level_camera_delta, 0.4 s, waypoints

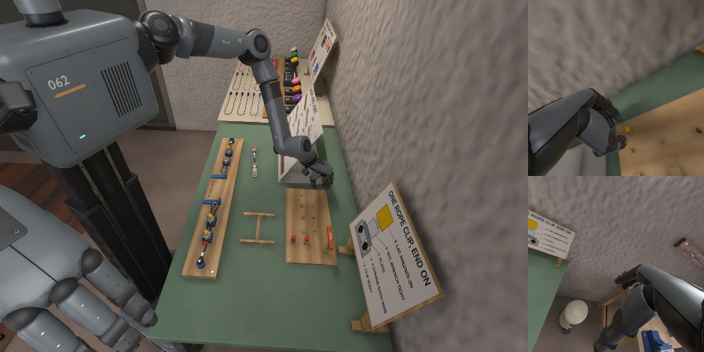R -164 262 106, 0 100 0, 88 0 -47, 96, tips 17 -13 122, 29 106 123, 6 107 125, -18 107 121. L 232 729 729, -1 100 0, -98 -1 -18, 24, tips 16 -27 124, 25 -67 125, 6 -68 125, -13 -40 67. Base. Camera 794, 1 68 73, 100 -2 0

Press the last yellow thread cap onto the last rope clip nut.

R499500499 L510506504500500500501t500500500i500499500m500500500r500500500 B500501500
